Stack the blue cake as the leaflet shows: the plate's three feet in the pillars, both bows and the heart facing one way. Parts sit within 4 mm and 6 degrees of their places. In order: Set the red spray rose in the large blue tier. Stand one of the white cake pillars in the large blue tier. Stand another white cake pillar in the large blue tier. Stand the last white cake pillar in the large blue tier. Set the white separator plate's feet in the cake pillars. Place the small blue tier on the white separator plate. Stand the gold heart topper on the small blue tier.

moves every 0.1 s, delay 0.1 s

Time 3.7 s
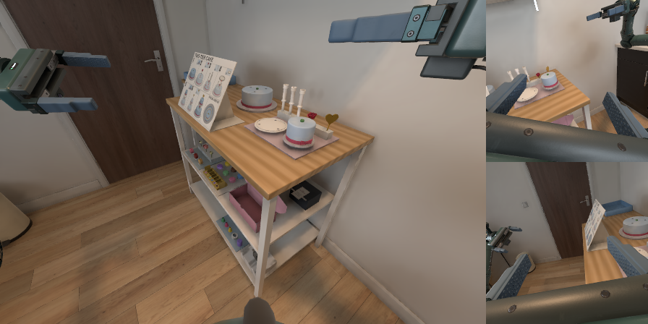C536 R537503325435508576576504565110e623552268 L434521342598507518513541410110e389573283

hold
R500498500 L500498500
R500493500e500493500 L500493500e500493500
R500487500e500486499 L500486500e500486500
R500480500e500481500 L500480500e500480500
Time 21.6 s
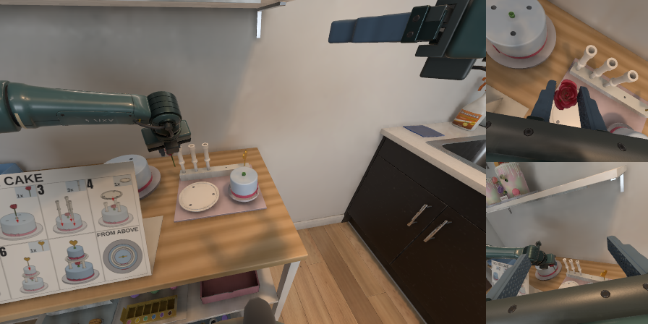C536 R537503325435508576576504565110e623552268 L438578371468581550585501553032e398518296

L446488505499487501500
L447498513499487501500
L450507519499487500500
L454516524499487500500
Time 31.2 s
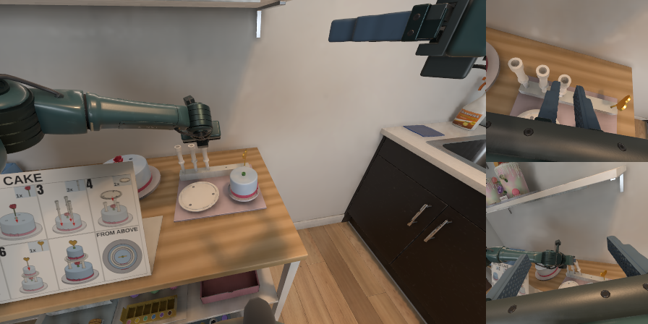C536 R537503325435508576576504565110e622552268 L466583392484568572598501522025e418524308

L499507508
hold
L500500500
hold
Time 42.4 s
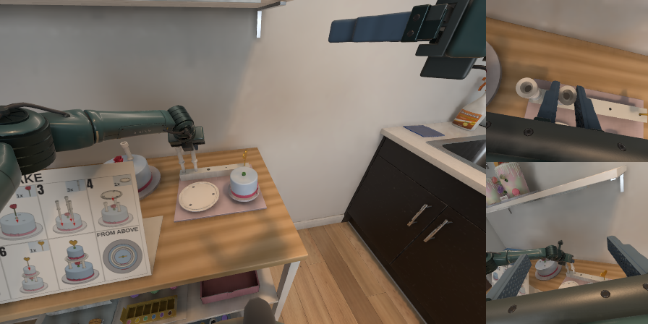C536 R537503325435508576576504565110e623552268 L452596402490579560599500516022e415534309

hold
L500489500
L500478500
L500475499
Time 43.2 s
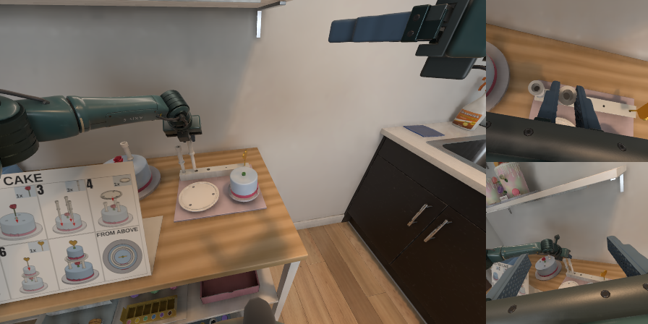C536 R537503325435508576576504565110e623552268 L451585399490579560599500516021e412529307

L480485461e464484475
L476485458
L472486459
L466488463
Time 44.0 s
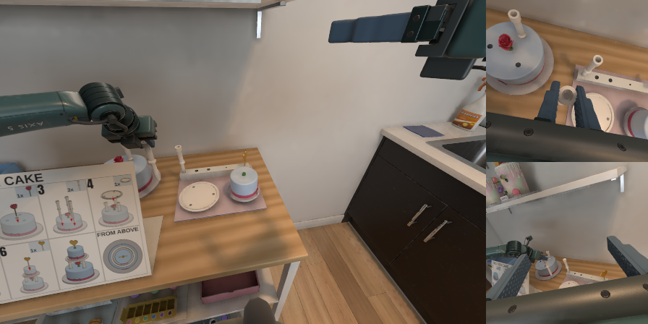C536 R537503325435508576576504565110e623552268 L426574371490579560599501516021e382524283

L457493517e494501491
L459492527e501499501
L462493533
L467493535
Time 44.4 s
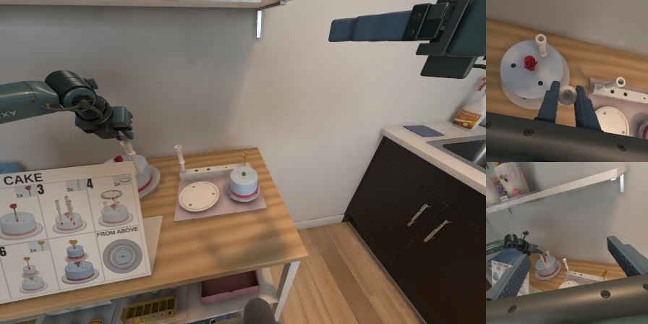C536 R537502325435508576576504565110e623552268 L408570379490580559599501517021e379525279

L472493533501499501500
L480495524
L488497515
L495498507
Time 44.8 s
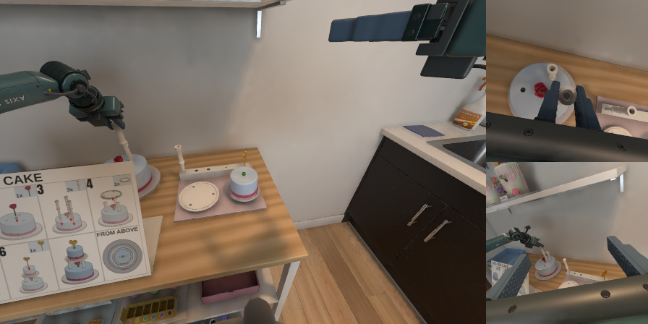C536 R537502325435508576576504565110e623552268 L397568392489579560598501517021e385525286

L499499503
hold
hold
L494491498
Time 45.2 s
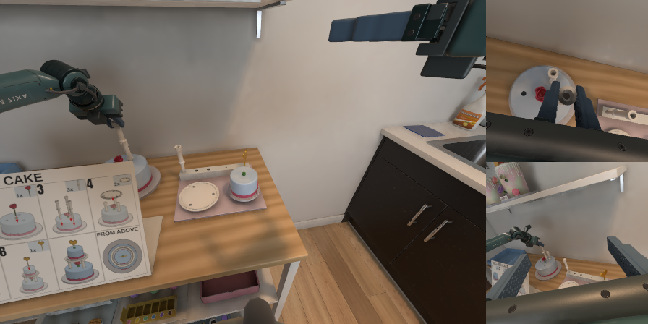C536 R537502325435508576576504565110e623552268 L396568393488579560598501517021e385525286

L486482497
L477477496500500499500
L473481495
L470491495
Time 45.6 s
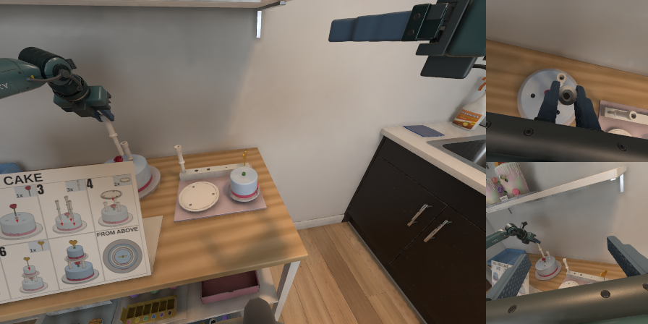C536 R537502325435508576576504565110e623552268 L388559391489579560599500517021e383524284

L468503495
L469516495
L472525495
L480529496
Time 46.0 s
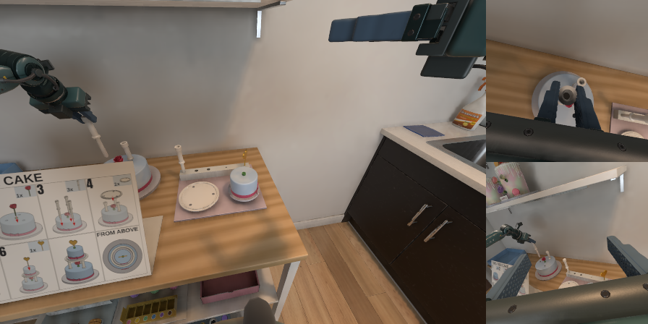C536 R537502325435508576576504565110e623552268 L376563390489579560599500517021e381526282

L488527498
L496521500
L499516500
L500514500
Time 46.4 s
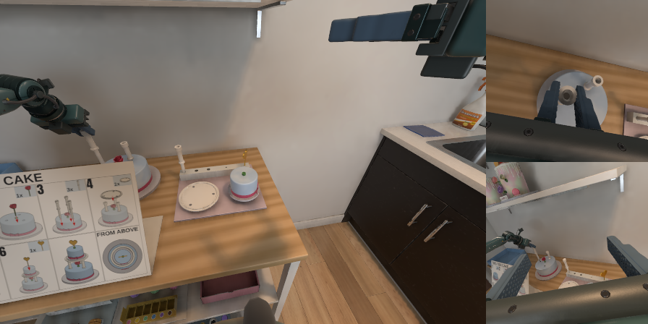C536 R537502325435508576576504565110e623552268 L372574389489579560599500517021e379531280

L500515500
L500521500e500503501
L500527500
L500530500
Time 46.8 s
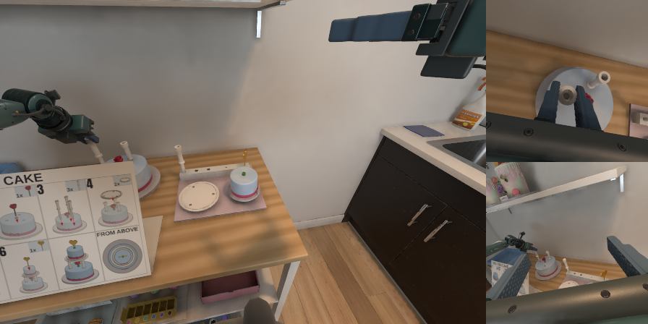C536 R537502325435508576576504565110e623552268 L372582389489579560599500517021e379533280

L500530500
L500526500
L500519500
L500511499
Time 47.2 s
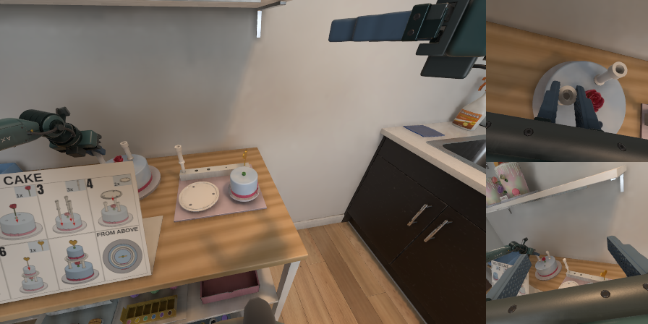C536 R537502325435508576576504565110e623552268 L372594389489579560599500517021e379536281

hold
hold
L499501500
hold
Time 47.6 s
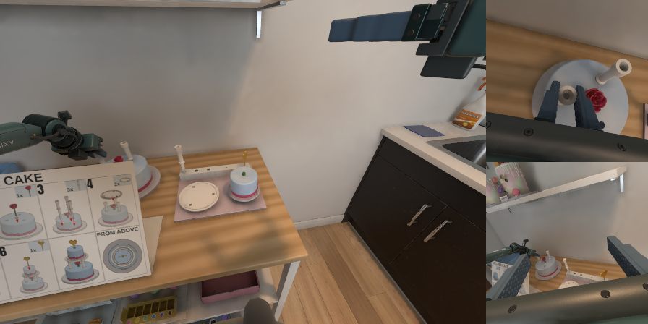C536 R537502325435508576576504565110e623552268 L372595389489579560599500517021e379537282

L500501500499500500512
L500501500
L500500500500500500500
hold
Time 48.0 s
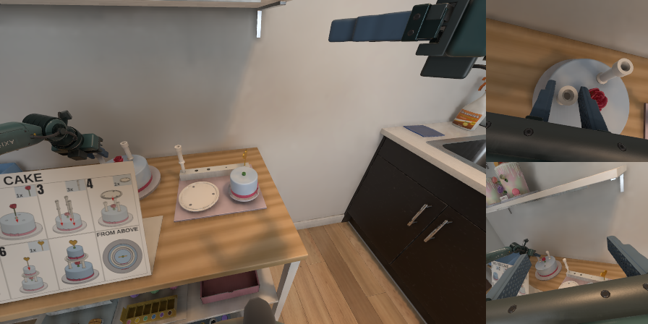C536 R537502325435508576576504565110e623552268 L372595389489580559599500517033e379537282

L500498499
L501492495
L502486490
L505484490500500500503
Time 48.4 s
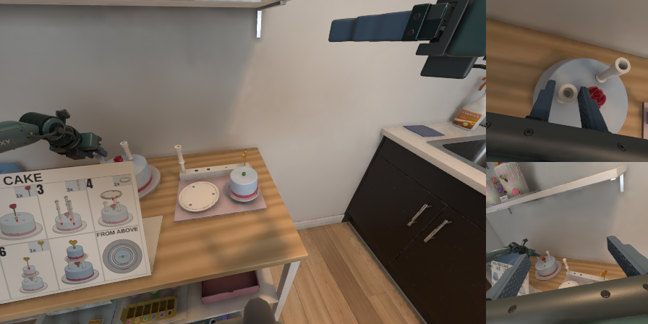C536 R537502325435508576576504565110e623552268 L372592386489579560599500517033e378536279

L510487494
L522487499500501500500
L533485501500503500500
L543484503500504500500e505488505
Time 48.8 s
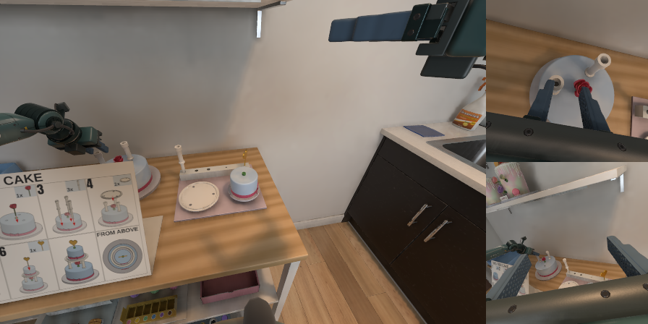C536 R537502325435508576576504565110e623552268 L381586385490579560599500515036e377534277

L548486504500504500500
L551488504500505500500
L551490504500505499500
L551491504500505499500
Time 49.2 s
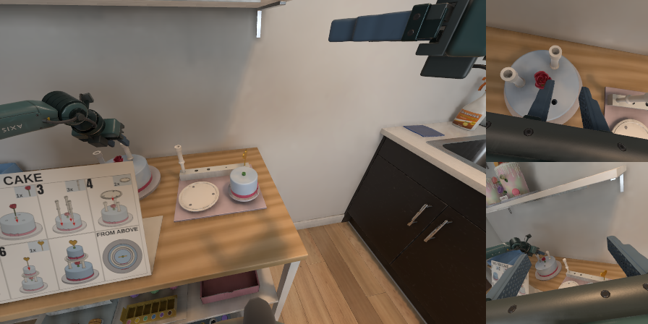C536 R537502325435508576576504565110e623552268 L402581386495579561600500509036e380530282

L552494504499505500500
L552497504499505500500
L552500504500505500500e518492518
L549502503500505500500e519492518
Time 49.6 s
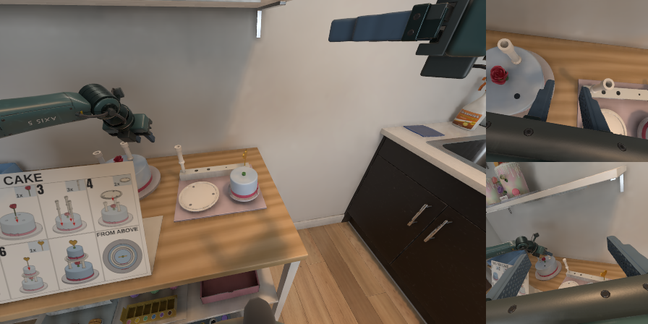C536 R537502325435508576576504565110e623552268 L422579388499580560600500502036e385528287

L545504503500504500500
L533506504
L520508505500501500500
L509510507
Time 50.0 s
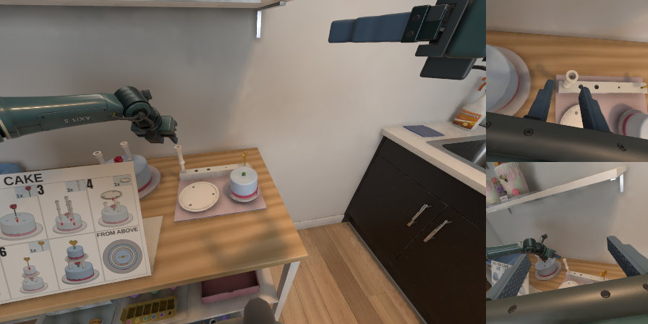C536 R537503325435508576576504565110e623552268 L438581389501580560600500498036e393526295

L503511508
L500507506
hold
hold
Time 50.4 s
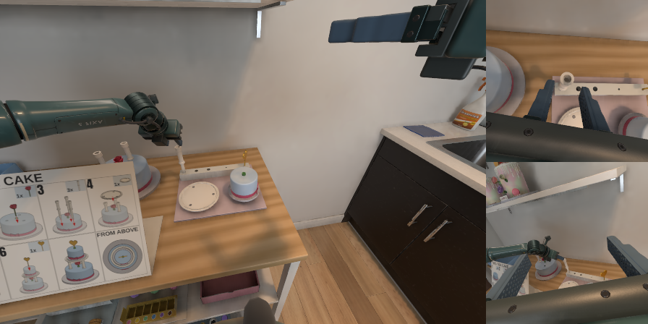C536 R537503325435508576576504565110e623552268 L440585392501580560600500498036e396528298

hold
hold
L500508504
L501516509501500500500
L501522513
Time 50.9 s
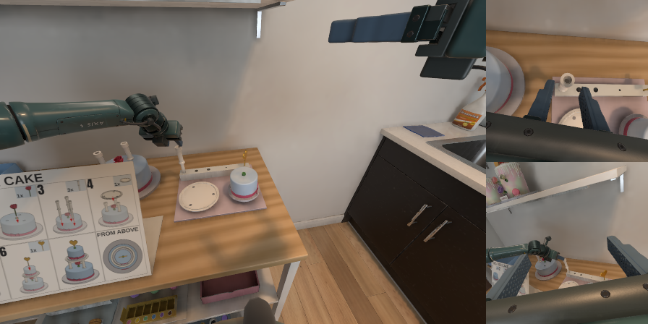C536 R537503325435508576576504565110e623552268 L440588394501579561600500498036e397529299

L500521515
L500518513
L501513510
L500507505
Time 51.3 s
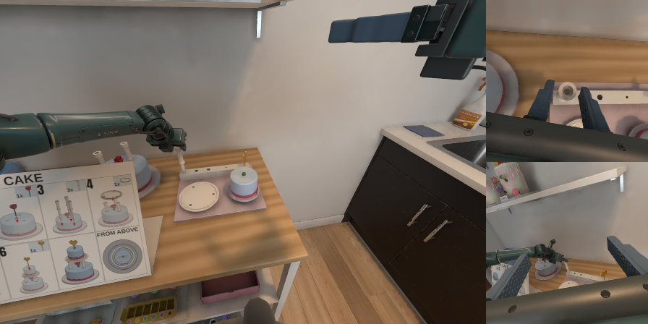C536 R537503325435508576576504565110e623552268 L440595398501579561600500497036e401533302

L500503502
hold
hold
L500500500500501500463
hold
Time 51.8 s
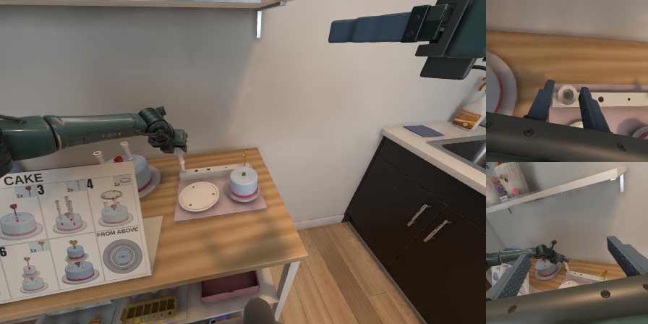C536 R537503325435508576576504565110e623552268 L440597399501579561600500497036e402534303

L500500500500500500500
hold
hold
hold
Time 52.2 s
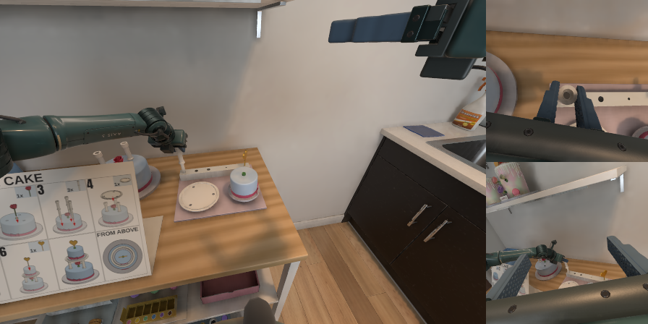C536 R537503325435508576576504565110e623552268 L440597399502579561600500497022e402534303

L500487500
L499475500
L498473500e499485497
L496479499e498489497
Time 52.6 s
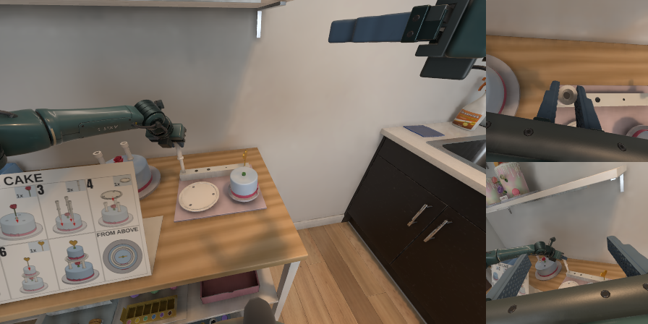C536 R537503325435508576576504565110e623552268 L440589400502579561600500497022e401531302

L486481498500503500500e489494491
L473480496500507500500e480497485
L462477493500512500500
L457474492500515500500
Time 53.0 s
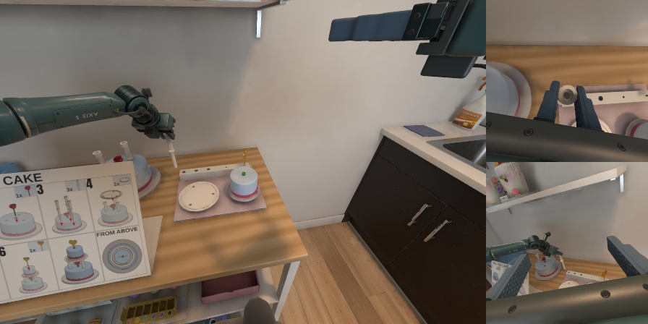C536 R537502325435508576576504565110e623552268 L430579398508579560599500487022e394529296

L454474492500516500500
L452475492500516500500
L452481491500516500500
L454487491501515500500
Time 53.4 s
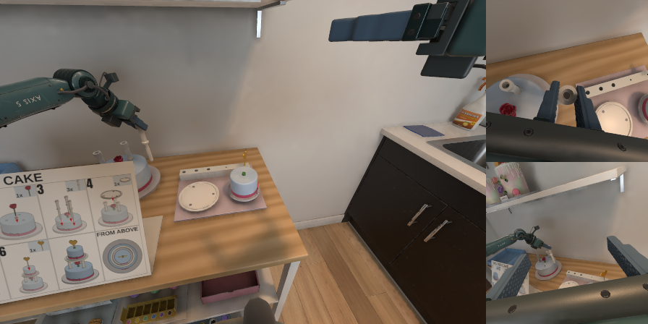C536 R537502325435508576576504565110e623552268 L412570395520579558594500467022e387530290

L463494493501510500500
L474499496500505501500
L488501498
L497501499
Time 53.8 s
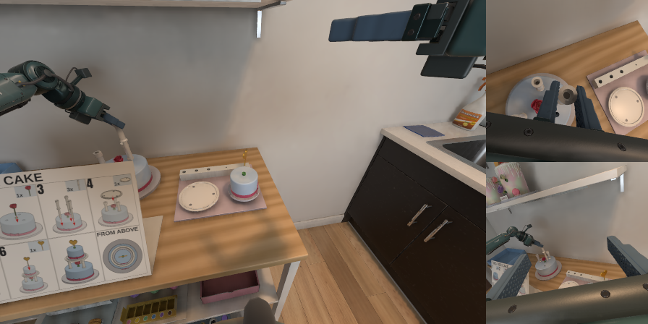C536 R537502325435508576576504565110e623552268 L398568392528579555589500455022e384532287

L500500500
hold
L499501499
L497505490
L495509481
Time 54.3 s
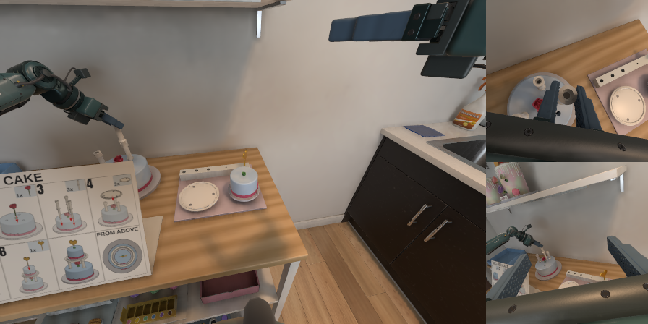C536 R537502325435508576576504565110e623552268 L397568392527579555589500455022e384532287

L495510479
L496510483
L498511491
L500512497
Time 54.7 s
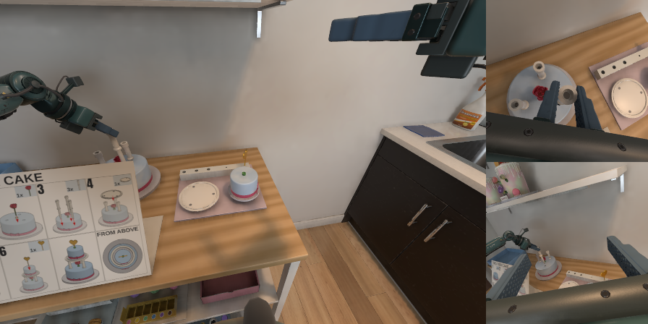C536 R537502325435508576576504565110e623552269 L395572384527579555590500455022e377535278

L500514500
L500516500
L500521500
L500527500e500504501
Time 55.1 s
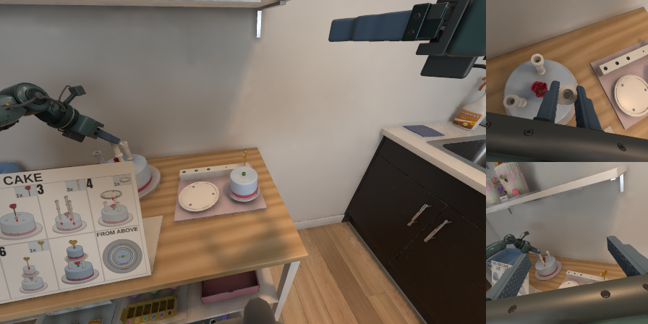C536 R537502325435508576576504565110e623552268 L395578384527579555590500455022e377536278

L500530500
L500529501
L500526500
L499520500
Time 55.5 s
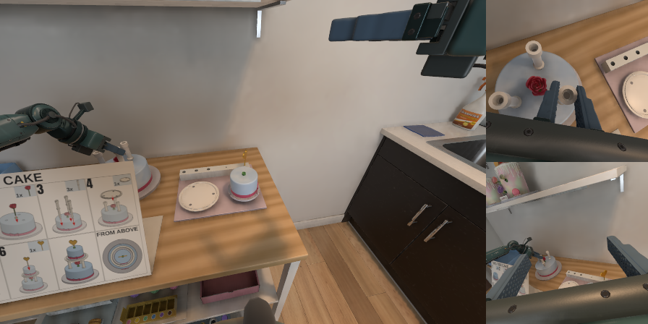C536 R537502325435508576576504565110e623552269 L395590384527579555589500455022e377539279

L499510500
hold
hold
L500500500500500500511
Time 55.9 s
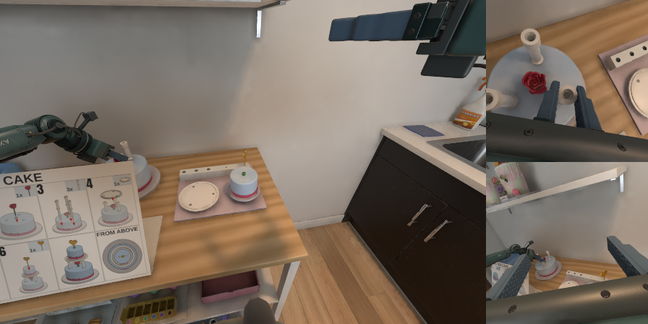C536 R537502325435508576576504565110e623552269 L395595384528579555589500455022e377541279

hold
hold
hold
L498496497
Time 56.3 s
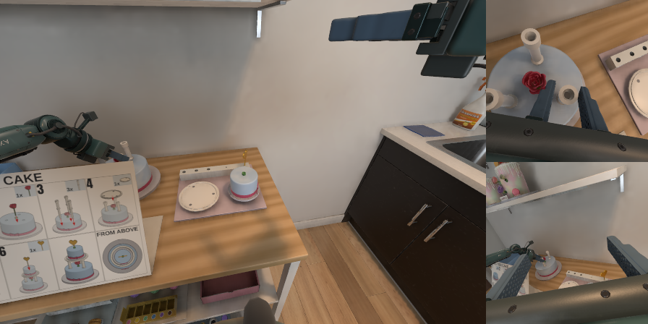C536 R537502325435508576576504565110e623552269 L395595384528579555590499455033e377541279

L495487491
L497482489500500500486
L503484493
L516488500501502502500
